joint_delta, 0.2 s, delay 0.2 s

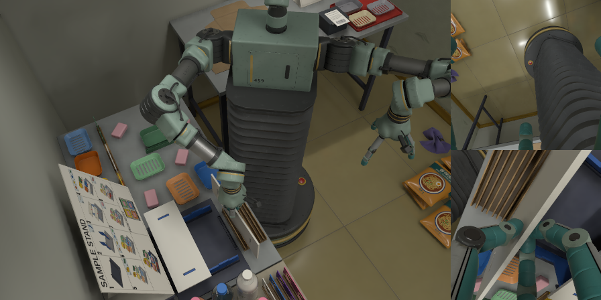R joints 106 17 -127 97 121 -66 141, 500 -84 161, 0 0 -100, 62 -79 0, 1, tips 0 -11 146, 6 5 145, -4 5 146. L joints 113 73 -86 124 -121 137 -41, 344 361 378, 0 0 -100, 72 -70 -1, 142, tips 0 82 147, 71 -41 147, -71 -41 147. Torso joints 452. Base. Camera 1134 36 1419, -57 -12 -82, -15 99 -4

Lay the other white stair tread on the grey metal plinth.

R515529575502559393226521t500523485i476485480m525483477 B500500500
